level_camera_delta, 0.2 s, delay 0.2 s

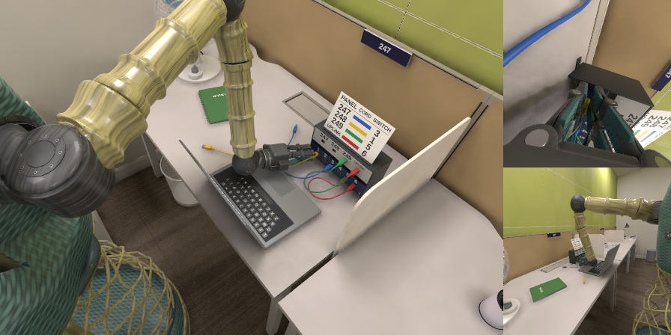R 204 847 751, 92 18 34, 16 -98 7, 12. Base. Camera 895, 1 78 63, 100 -1 0

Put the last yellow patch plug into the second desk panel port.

R500501500500500500515 B500500500
